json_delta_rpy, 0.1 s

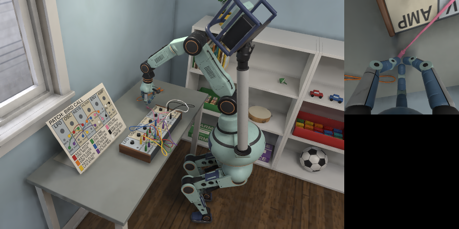R 461 -152 797, 1 0 -100, 89 46 0, 7, tips 0 -12 147, 10 6 147, -10 6 146. Base. Camera 186 1343 1787, 6 -81 -58, -99 -12 7

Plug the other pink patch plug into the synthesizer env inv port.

{"arm": {"position": {"x": -0.9, "y": -0.3, "z": -10.2}}}
